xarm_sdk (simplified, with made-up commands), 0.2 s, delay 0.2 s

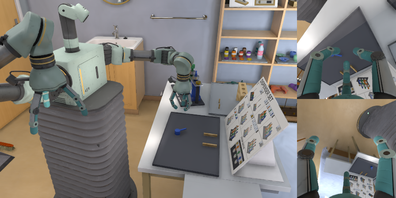R 278 -419 1175, 0 0 -100, 0 100 0, 142, tips 0 -82 147, 71 41 147, -71 41 147. L 499 185 919, -1 0 -100, 2 100 0, 39, tips 0 28 146, 24 -13 147, -24 -14 147. Base. Camera 764 -868 1537, -35 81 -47, 93 38 -2
right.set_servo_cartesian([278.5, -418.9, 1175.0, -180.0, -0.2, 180.0])
right.set_gripper_position(850)
right.move_thumb(0.0, -81.9, 146.7)
right.move_index(70.7, 40.8, 146.7)
right.move_middle(-70.7, 40.8, 146.7)
left.set_servo_cartesian([498.8, 185.4, 919.3, 179.8, -0.4, 178.8])
left.set_gripper_position(236)
left.move_thumb(0.0, 27.9, 146.4)
left.move_index(24.0, -13.4, 146.5)
left.move_middle(-24.1, -13.6, 146.9)
base.move(0.0, 0.0, 0.0)

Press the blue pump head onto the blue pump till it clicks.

right.set_servo_cartesian([278.5, -419.4, 1174.7, -180.0, -0.2, 180.0])
right.move_thumb(0.0, -81.8, 146.7)
left.set_servo_cartesian([504.8, 101.4, 866.9, 179.9, -0.2, 196.7])
left.move_thumb(0.0, 27.4, 146.9)
left.move_index(24.4, -13.5, 146.6)
left.move_middle(-24.0, -13.5, 146.6)
base.move(0.1, 0.2, 0.0)
